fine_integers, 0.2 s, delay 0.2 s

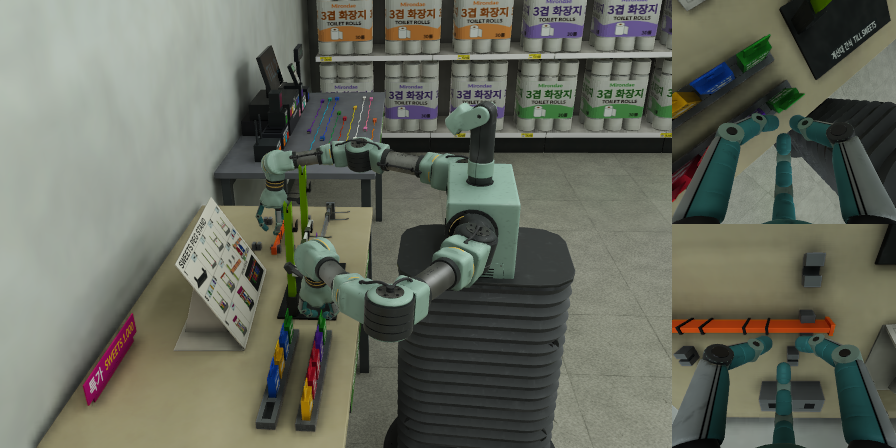R 682 -346 75, 11 0 -99, 45 89 5, 32, tips 0 -24 147, 20 12 147, -21 12 146. L 409 228 139, 7 -44 -89, 1 -90 44, 16, tips 0 16 147, 14 -7 146, -14 -8 147. Base. Camera 118 1583 1052, 16 -89 -44, -99 -16 -3
68177,-34587,7512,7000,29562,370,3159,0,-2415,14689,2048,1167,14658,-2068,1152,14640,40908,22807,13890,26791,300,953,1573,0,1613,14662,1361,-750,14641,-1365,-821,14695,0,0,0

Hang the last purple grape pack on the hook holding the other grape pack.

68179,-34584,7499,7000,29568,385,3209,0,-2438,14697,2072,1191,14669,-2100,1161,14651,40892,25463,13189,26299,732,207,1546,0,1596,14656,1372,-767,14644,-1347,-819,14693,5,6,5
